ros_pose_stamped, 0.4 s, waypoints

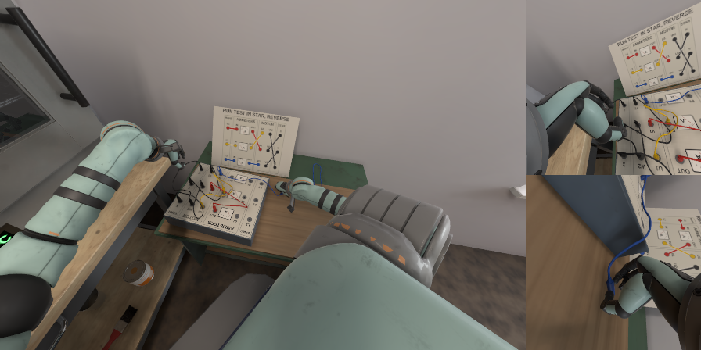R 323 -502 19, 1 -35 -94, 100 5 -1, 7, tips 14 25 90, 15 53 92, 5 36 62. L 529 -191 288, -16 -26 -95, -85 53 0, 11, tips 14 -22 90, 14 -57 92, 6 -36 62. Base. Head -46 46. Camera 85 -61 698, 43 -50 -75, -72 -69 5
right_pose: {position: {x: 0.3228, y: -0.5019, z: 0.0189}, orientation: {x: 0.679, y: 0.712, z: -0.127, w: 0.128}}
right_gripper: {position: 0.0072}
right_thumb: {thumb_x: 0.0141, thumb_y: 0.0250, thumb_z: 0.0900}
right_index: {index_x: 0.0148, index_y: 0.0534, index_z: 0.0916}
right_middle: {middle_x: 0.0055, middle_y: 0.0362, middle_z: 0.0624}
left_pose: {position: {x: 0.5291, y: -0.1912, z: 0.2883}, orientation: {x: 0.478, y: -0.865, z: 0.074, w: 0.136}}
left_gripper: {position: 0.0114}
left_thumb: {thumb_x: 0.0141, thumb_y: -0.0225, thumb_z: 0.0903}
left_index: {index_x: 0.0143, index_y: -0.0565, index_z: 0.0915}
left_middle: {middle_x: 0.0055, middle_y: -0.0365, middle_z: 0.0625}
base: {forward: 0.0000, left: 0.0000, turn_left: 0.000}
head: {pan: -0.810, tilt: 0.802}

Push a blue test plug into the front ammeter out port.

right_pose: {position: {x: 0.3228, y: -0.5019, z: 0.0189}, orientation: {x: 0.678, y: 0.711, z: -0.129, w: 0.134}}
right_gripper: {position: 0.0004}
right_thumb: {thumb_x: 0.0149, thumb_y: 0.0282, thumb_z: 0.0900}
right_index: {index_x: 0.0155, index_y: 0.0452, index_z: 0.0916}
right_middle: {middle_x: 0.0055, middle_y: 0.0362, middle_z: 0.0620}
left_pose: {position: {x: 0.5290, y: -0.1917, z: 0.2888}, orientation: {x: 0.479, y: -0.864, z: 0.077, w: 0.138}}
left_gripper: {position: 0.0121}
left_thumb: {thumb_x: 0.0145, thumb_y: -0.0221, thumb_z: 0.0900}
left_index: {index_x: 0.0139, index_y: -0.0564, index_z: 0.0915}
left_middle: {middle_x: 0.0055, middle_y: -0.0365, middle_z: 0.0626}
base: {forward: 0.0002, left: -0.0001, turn_left: 0.001}
head: {pan: -0.808, tilt: 0.801}
